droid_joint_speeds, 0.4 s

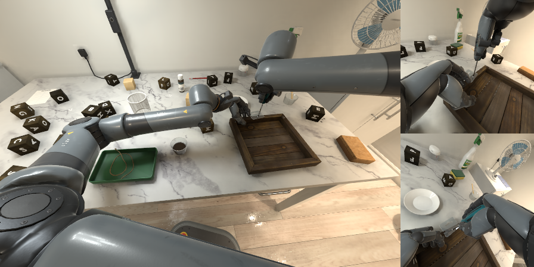R joints 108 60 -99 111 74 -83 109, 614 -136 129, 0 -1 -100, 81 -58 1, 1, tips 25 36 122, 25 62 126, 6 45 118, -14 43 56. L joints 52 49 -57 116 50 -40 83, 560 -73 65, -14 -71 -69, -98 22 -3, 34, tips 17 -22 124, 26 -72 125, 6 -72 124, -15 -73 121. Torso joints 441. Base. Head 13 50. Camera 122 17 443, 63 14 -76, 22 -98 0

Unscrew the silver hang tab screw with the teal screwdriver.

[-0.27, 0.55, 0.19, 0.17, 0.14, 1.18, -2.08, 0.99, 0.000, 0.000, 0.000, 0.000, 0.000, 0.000, 0.000, 0.000, 0.000, 0.000, 0.000, 0.000, 0.00, 0.00, 0.00, 0.00, 0.00, 0.00, 0.00, 0.64, 0.000, 0.000, 0.000, 0.000, 0.000, 0.000, 0.000, 0.000, 0.000, 0.000, 0.002, 0.000, 0.000, 0.000, 0.000, 0.000, 0.00, 0.00]
